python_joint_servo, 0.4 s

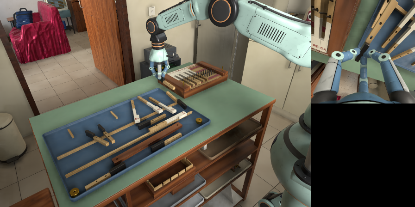R joints -10 60 47 -2 68 -77, 667 115 922, 0 -1 -100, 5 100 -1, 6, tips 0 -16 147, 5 6 145, -7 6 144. Torso joints 305. Base. Camera -158 684 1415, 70 -45 -55, -57 -82 -5
arm.servo_j([-0.172, 1.054, 0.812, -0.028, 1.178, -1.340])
arm.gripper.move(0.006)
arm.move_thumb(0.000, -0.016, 0.147)
arm.move_index(0.005, 0.006, 0.145)
arm.move_middle(-0.007, 0.006, 0.144)
torso.move(0.305)
base.move(0.000, 0.000, 0.000)

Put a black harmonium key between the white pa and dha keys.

arm.servo_j([-0.021, 1.022, 0.814, -0.039, 1.218, -1.503])
arm.gripper.move(0.000)
arm.move_thumb(0.000, 0.000, 0.139)
arm.move_index(-0.007, -0.004, 0.136)
arm.move_middle(0.005, -0.003, 0.136)
